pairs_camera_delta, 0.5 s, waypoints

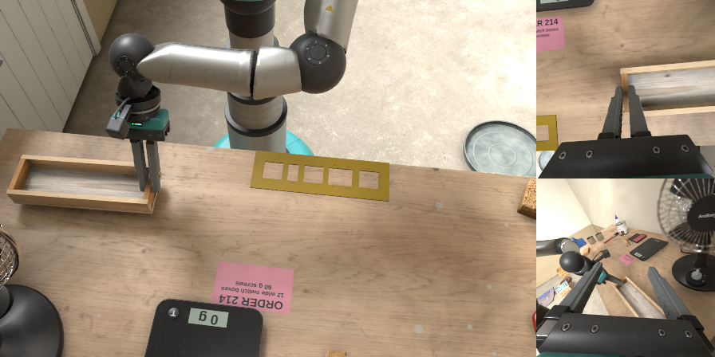R -414 -131 749, 80 59 -6, -59 81 1, 80. L -204 10 919, -1 83 56, -99 -7 8, 9. Camera 834, -2 -53 -85

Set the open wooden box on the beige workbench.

R: position x=+0 y=+0 z=+0 | L: position x=-6 y=+11 z=+22 rotation rx=-0.2 ry=-0.2 rz=+0.3 grip=-9
